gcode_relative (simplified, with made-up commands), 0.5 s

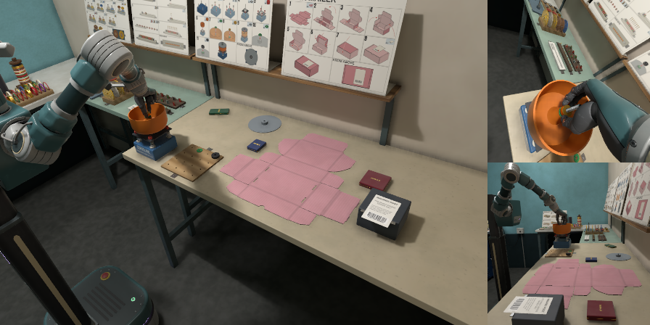R 516 -44 186, 0 1 -100, 74 67 1, 17, tips 13 29 123, 24 60 125, 6 62 125, -10 42 56, -22 41 51. Base. Camera -201 -1170 834, 60 53 -60, 61 -79 -9

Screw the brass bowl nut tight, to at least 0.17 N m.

G91 G1 X-0.6 Y-0.7 Z-1.2 A0.2 B0.0 C-31.4 S2.7
